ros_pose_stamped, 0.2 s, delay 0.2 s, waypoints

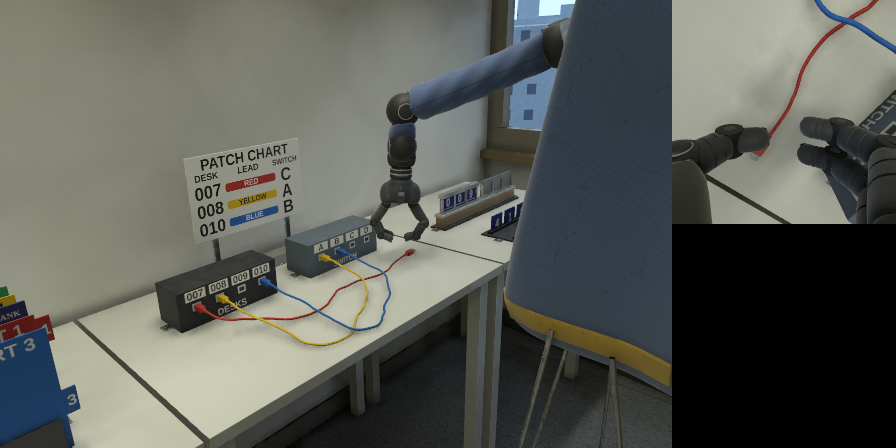R 756 -355 64, 2 5 -100, 80 60 5, 28, tips 0 -26 159, 15 24 160, -15 25 160. Base. Camera -127 712 565, 69 -65 -31, -70 -72 -5
pose: {position: {x: 0.7559, y: -0.3547, z: 0.0643}, orientation: {x: -0.445, y: -0.895, z: -0.028, w: 0.002}}
gripper: {position: 0.0280}
thumb: {thumb_x: 0.0000, thumb_y: -0.0260, thumb_z: 0.1585}
index: {index_x: 0.0152, index_y: 0.0244, index_z: 0.1599}
middle: {middle_x: -0.0152, middle_y: 0.0247, middle_z: 0.1599}
base: {forward: 0.0000, left: 0.0000, turn_left: 0.000}

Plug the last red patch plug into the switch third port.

pose: {position: {x: 0.7602, y: -0.3971, z: 0.0294}, orientation: {x: -0.603, y: -0.798, z: -0.004, w: 0.003}}
thumb: {thumb_x: 0.0000, thumb_y: -0.0265, thumb_z: 0.1591}
index: {index_x: 0.0152, index_y: 0.0243, index_z: 0.1597}
middle: {middle_x: -0.0152, middle_y: 0.0253, middle_z: 0.1605}
base: {forward: -0.0001, left: 0.0006, turn_left: 0.000}
